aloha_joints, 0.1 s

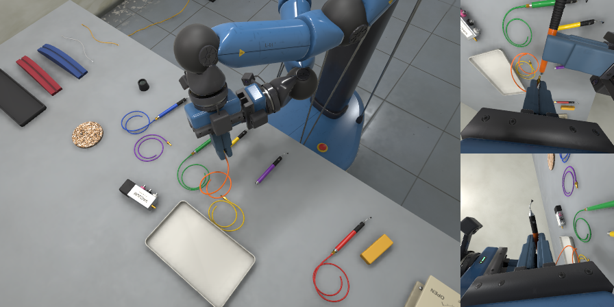R joints -49 24 57 -87 -63 6, 617 99 933, 96 -26 -11, -11 3 -99, 9. L joints -13 36 73 -21 -107 81, 644 169 947, 9 33 -94, -97 26 0, 5. Torso joints 693. Camera 826 429 1518, -29 -38 -88, -76 65 -3
[-0.219, 0.634, 1.276, -0.367, -1.874, 1.413, 0.06, -0.856, 0.424, 1.000, -1.520, -1.106, 0.109, 0.09, 0.693]

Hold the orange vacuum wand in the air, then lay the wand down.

[-0.218, 0.632, 1.280, -0.367, -1.874, 1.412, 0.00, -0.857, 0.426, 0.994, -1.527, -1.109, 0.116, 0.00, 0.693]
